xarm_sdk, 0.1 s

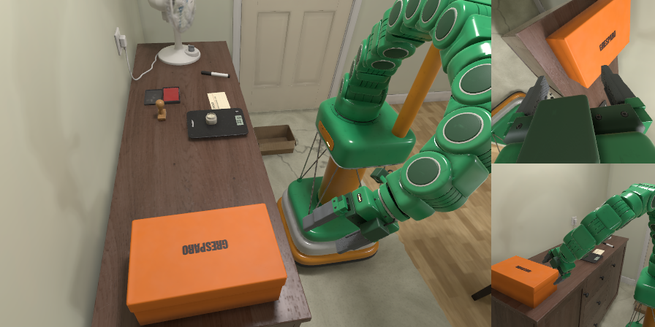R 442 622 213, 63 -14 -77, 74 -19 64, 93. Camera 680 931 734, -15 -70 -69, -98 17 4
arm.set_servo_cartesian([442.5, 621.8, 213.4, 140.0, -1.1, 76.3])
arm.set_gripper_position(838)

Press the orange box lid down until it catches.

arm.set_servo_cartesian([438.6, 622.3, 227.6, 139.9, -0.8, 76.1])
arm.set_gripper_position(849)
